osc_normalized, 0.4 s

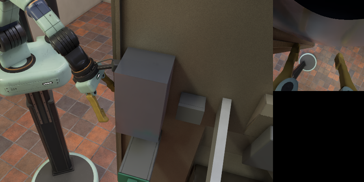R 342 253 1205, 14 40 -90, 85 -52 -10, 99. Camera 833 160 1739, -67 24 -70, 30 95 4

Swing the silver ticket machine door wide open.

[-0.441, 0.277, -0.013, 0.022, 0.055, -0.122, -1.00]
